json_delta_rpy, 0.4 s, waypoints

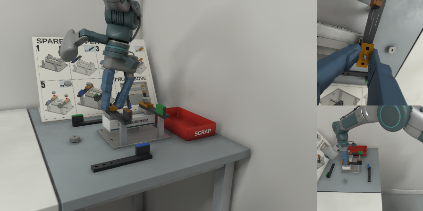R 657 -331 90, -2 19 -98, -14 97 19, 20. Base. Camera -23 -195 280, 89 -38 -26, -39 -92 3

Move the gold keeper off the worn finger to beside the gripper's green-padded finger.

{"arm": {"position": {"x": 0.7, "y": -3.5, "z": 32.2}, "rotation": {"roll": -0.3, "pitch": 0.0, "yaw": -4.9}, "grip": 0.14}, "base": {"forward": 0.1, "left": 0.0, "turn_left": 0.0}}
